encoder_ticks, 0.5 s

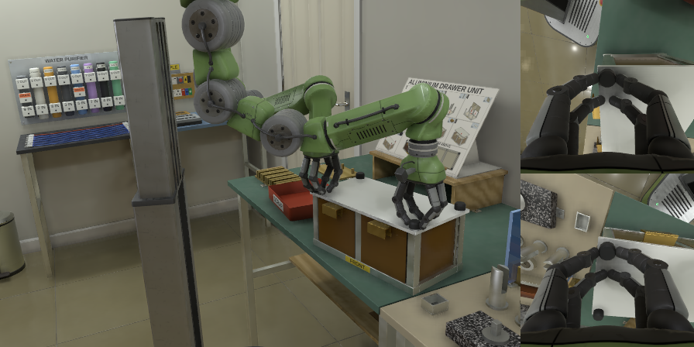R joints 22 1 51 57 127 139 -25, 507 -368 177, 0 0 -100, -64 76 0, 20, tips 18 -18 147, 18 19 147, -18 7 143, -18 -7 143. L joints -52 -17 66 60 127 138 28, 332 -118 177, 0 0 -100, 87 49 0, 21, tips 18 18 147, 18 -19 147, -18 -10 144, -18 11 144. Torso joints 848. Base. Camera 131 -1343 621, 3 95 -30, 100 -5 -6
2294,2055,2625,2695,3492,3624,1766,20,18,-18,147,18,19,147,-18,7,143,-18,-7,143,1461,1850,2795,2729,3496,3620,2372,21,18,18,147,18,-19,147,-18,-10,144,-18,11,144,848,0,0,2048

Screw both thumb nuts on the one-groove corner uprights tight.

2318,2129,2496,2782,3444,3686,2432,7,18,-15,146,18,15,146,-18,15,146,-18,-14,146,1438,1749,2953,2631,3548,3547,1657,7,18,16,146,18,-16,146,-18,-15,146,-18,15,146,845,0,0,2048
